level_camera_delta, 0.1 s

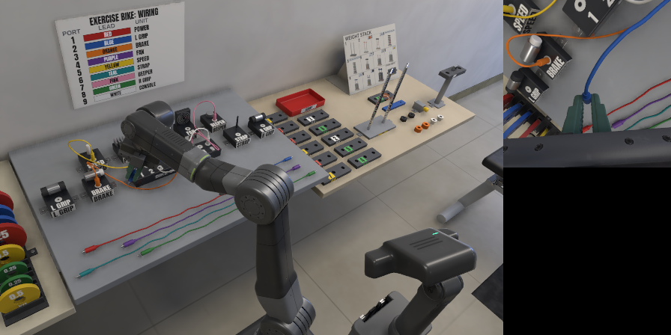R -250 837 830, -33 94 -3, 94 33 -11, 10. Base. Camera 974, 8 68 73, 99 -12 0

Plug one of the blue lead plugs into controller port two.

R515479531522486497490 B500500500
